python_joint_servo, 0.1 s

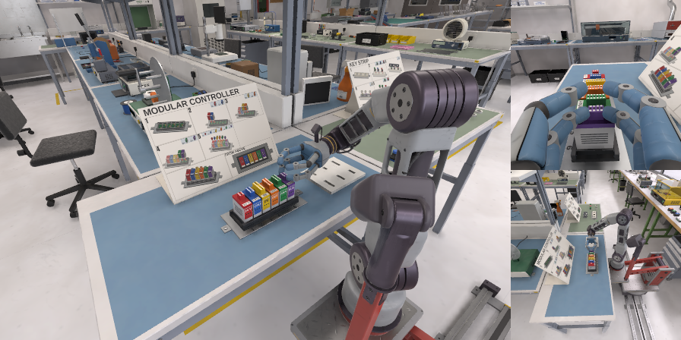R joints 30 -1 132 64 107 -46, 604 76 109, 1 99 -12, 100 -1 -1, 18, tips 18 -17 147, 18 16 146, -18 16 146, -18 -16 146. Torso joints 111. Base. Camera 137 493 520, 69 -46 -55, -57 -82 -4
arm.servo_j([0.532, -0.020, 2.307, 1.118, 1.872, -0.809])
arm.gripper.move(0.018)
arm.move_thumb(0.018, -0.017, 0.147)
arm.move_index(0.018, 0.016, 0.146)
arm.move_middle(-0.018, 0.016, 0.146)
arm.move_ring(-0.018, -0.016, 0.146)
torso.move(0.111)
base.move(0.000, 0.000, 0.000)

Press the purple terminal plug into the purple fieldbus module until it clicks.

arm.servo_j([0.528, -0.022, 2.311, 1.120, 1.867, -0.808])
arm.gripper.move(0.037)
arm.move_thumb(0.018, -0.028, 0.147)
arm.move_index(0.018, 0.028, 0.146)
arm.move_middle(-0.018, -0.001, 0.134)
arm.move_ring(-0.018, 0.002, 0.134)
